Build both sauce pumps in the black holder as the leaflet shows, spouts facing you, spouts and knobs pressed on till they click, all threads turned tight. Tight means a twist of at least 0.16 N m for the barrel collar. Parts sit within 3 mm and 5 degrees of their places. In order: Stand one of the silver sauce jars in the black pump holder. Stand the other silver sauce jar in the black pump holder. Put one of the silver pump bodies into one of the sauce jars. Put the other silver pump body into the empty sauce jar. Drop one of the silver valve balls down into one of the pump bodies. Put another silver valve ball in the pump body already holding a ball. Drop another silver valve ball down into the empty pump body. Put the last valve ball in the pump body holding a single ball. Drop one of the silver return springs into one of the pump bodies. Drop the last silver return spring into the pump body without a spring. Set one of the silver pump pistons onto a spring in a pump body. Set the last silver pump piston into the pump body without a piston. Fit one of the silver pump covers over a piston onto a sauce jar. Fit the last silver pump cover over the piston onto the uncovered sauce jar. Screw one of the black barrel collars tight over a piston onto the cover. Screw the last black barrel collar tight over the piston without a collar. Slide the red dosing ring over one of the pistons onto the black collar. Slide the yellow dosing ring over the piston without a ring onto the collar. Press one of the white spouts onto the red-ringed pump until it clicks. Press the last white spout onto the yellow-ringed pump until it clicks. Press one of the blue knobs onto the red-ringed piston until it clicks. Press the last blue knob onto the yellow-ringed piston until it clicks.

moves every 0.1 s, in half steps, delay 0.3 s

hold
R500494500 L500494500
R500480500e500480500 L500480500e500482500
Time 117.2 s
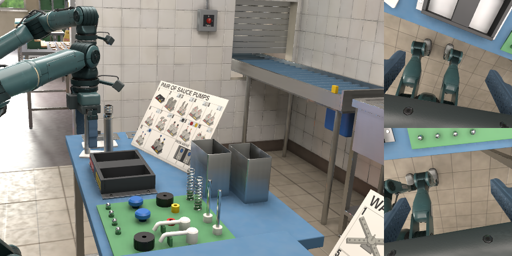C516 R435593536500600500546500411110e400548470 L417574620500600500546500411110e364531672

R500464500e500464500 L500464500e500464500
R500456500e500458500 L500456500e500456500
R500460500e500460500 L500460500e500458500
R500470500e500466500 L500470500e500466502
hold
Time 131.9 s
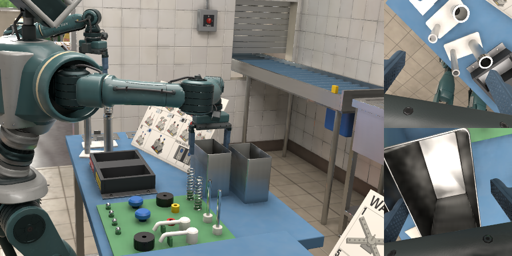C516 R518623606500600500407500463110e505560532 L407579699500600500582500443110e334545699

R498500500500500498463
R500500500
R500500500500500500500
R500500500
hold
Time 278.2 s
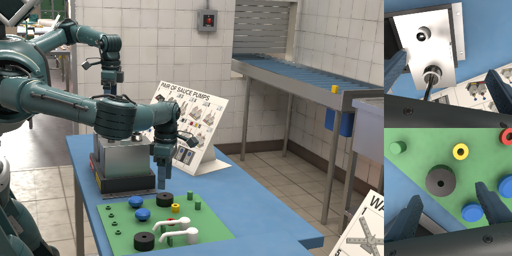C516 R485636569499600500484499401072e460566498 L430596649498600500509500600107e382538704

R502500500500500500500 L476478562504572504500
L476480562504572504500
R500500500 L476480564504574504500
L478480564506574501500
L478482562506572501500
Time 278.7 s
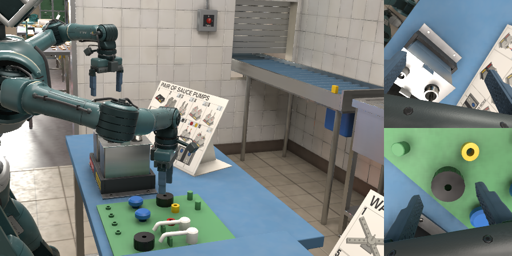C516 R485640571500600500482500402072e461569501 L424589666496600504570500571107e368541710

L478484562506572501500
L478484564506572501500
L478484562506572501500
L480484562506572499500
L480484562506572499500
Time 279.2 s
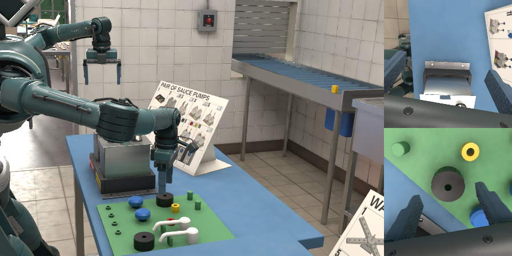C516 R485640571500600500482500402072e461569501 L417584684499599510599500510107e354546713

L479486560506570497500
L481486554506564497500
L484490542506552499500
L491492529504536500500
L497496514502518500500
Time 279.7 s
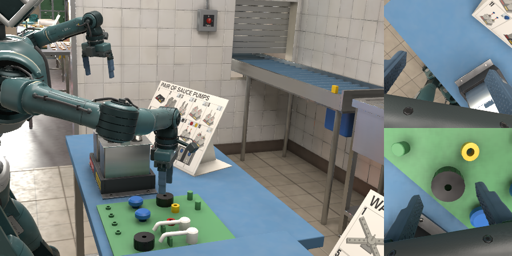C516 R485640571500600500482500402072e461569501 L412580700508599511584499446107e341552713

hold
hold
R500514500
R498526500
R498532500
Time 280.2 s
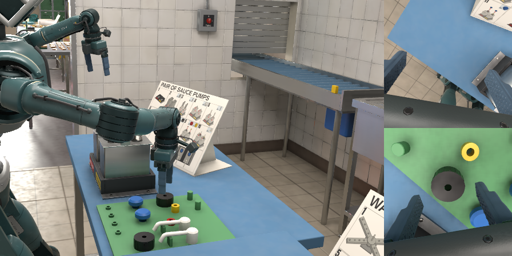C516 R485640571500600500482500402072e461569501 L410578706511599511570500429107e336554712

R500532502
R500530500
R500524500
R500514500
R500504500
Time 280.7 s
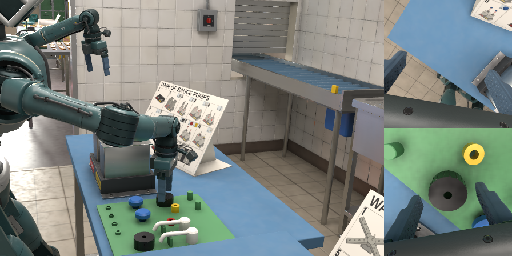C516 R485647571500600500482500402072e461572502 L410578706511599511570500429107e336554712

hold
R500500500500500500468
hold
hold
hold
hold
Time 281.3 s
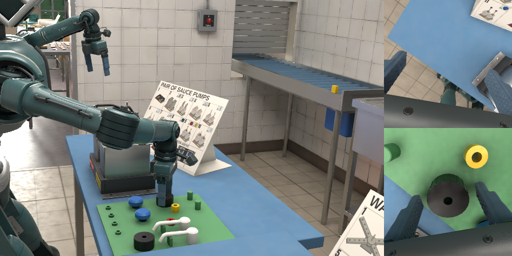C516 R485649571500600500482500402068e461573503 L410578706511599511570500429107e336554712

hold
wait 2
R500482500
R500462500
R497438506 L498500500
R495420516e506460501
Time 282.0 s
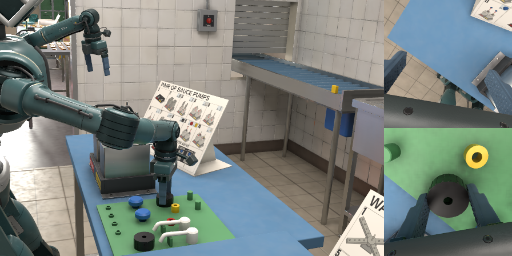C516 R485649571500600500482500402051e461573503 L410578706511599511570500429107e336554712

R491408531
R486408545
R483412560
R482416568
R481422574
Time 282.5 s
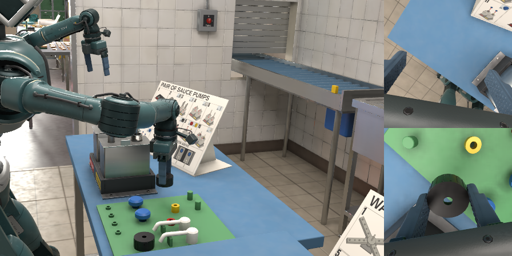C516 R484632574500600500482500402051e462565503 L410578706511599511570500429107e336554712

R479426576
R479430580
R478432584
R474436585
R472440587
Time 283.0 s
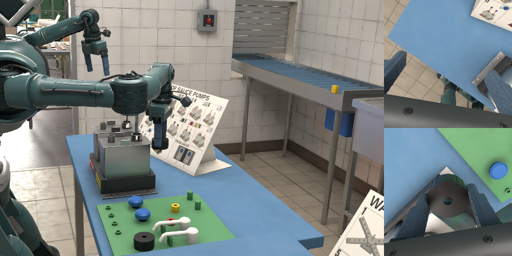C516 R479609593500600500482500402051e466556519 L410579706511599511570500429107e336554712

R468444585
R464446586
R456450586502500500500
R449458585
R445470577
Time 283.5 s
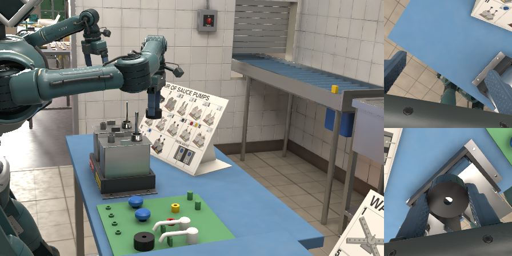C516 R471592616500600500482499402051e464547542 L410578706511599511570500429107e336554712

R444484567
R456502546
R474516526
R489514511
R496506502
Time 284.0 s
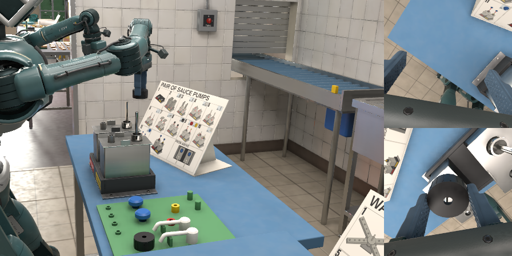C516 R457582638500600500482500402051e456541564 L410579706511599511570500429107e336554712

hold
hold
R486504503
R470510507
R467524507
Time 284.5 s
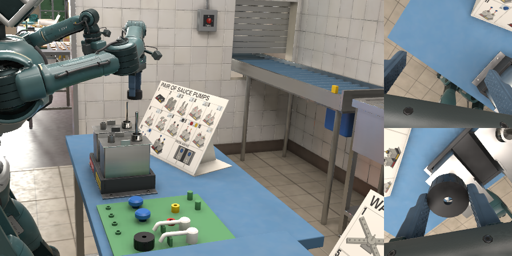C516 R454584641500600500482500402051e454542567 L410578706511599511570500429107e336554712

R472534507
R486534503
R496530500
R500530500
R500534500
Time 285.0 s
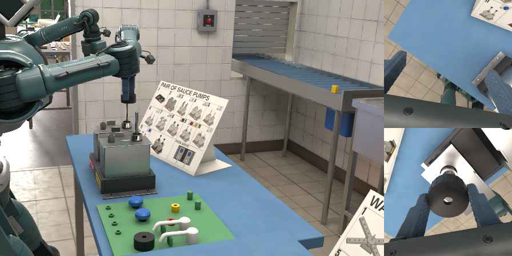C516 R447589643500600500482500402051e454544568 L410579706511599511570500429107e336554712

R500544500
R500550500
R500542500e502516502
R500528500e502506498
R500520500
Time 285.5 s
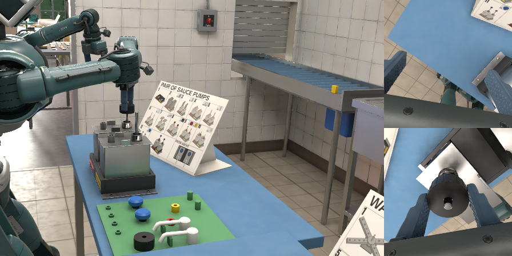C516 R447599643500600500482500402051e455549568 L410578706511599511570500429107e336554712

R500514500
R500508500
hold
hold
hold
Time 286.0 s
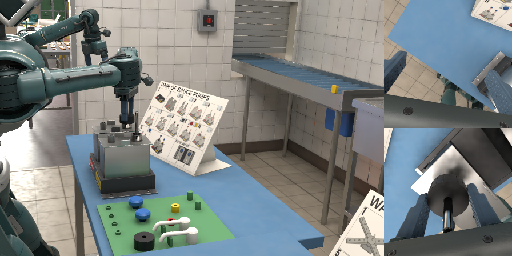C516 R447607643500600501482500402051e455552568 L410578706511599511570500429107e336553712

R500508500500500500504
R500516500
R500516500
R500512500500504500500
R502506500500526500500
R502504500500550500500
